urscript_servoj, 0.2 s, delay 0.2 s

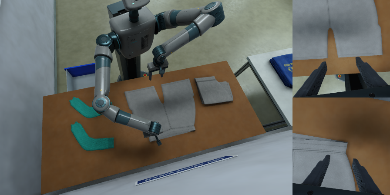R joints 86 32 -92 74 -92 85 -122, 721 -243 918, -1 0 -100, -27 -96 0, 61. L joints 130 10 -109 122 120 -64 85, 402 -20 1108, 0 1 -100, -21 -98 -1, 79. Torso joints 727. Base. Camera 824 -395 2034, -32 23 -92, 51 86 4
servoj([1.4977, 0.5665, -1.6118, 1.2944, -1.6020, 1.4805, -2.1354]) # right
rq_move(134) # right
servoj([2.2644, 0.1825, -1.9066, 2.1293, 2.1026, -1.1090, 1.4829]) # left
rq_move(98) # left
set_torso([0.727])
set_base([0.000, 0.000, 0.0000])

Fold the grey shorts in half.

servoj([1.4783, 0.5233, -1.6126, 1.1913, -1.6130, 1.4535, -2.1762]) # right
rq_move(143) # right
servoj([2.2196, -0.0505, -1.9075, 2.0991, 2.0314, -0.9800, 1.6325]) # left
rq_move(110) # left
set_base([0.000, 0.000, 0.0003])
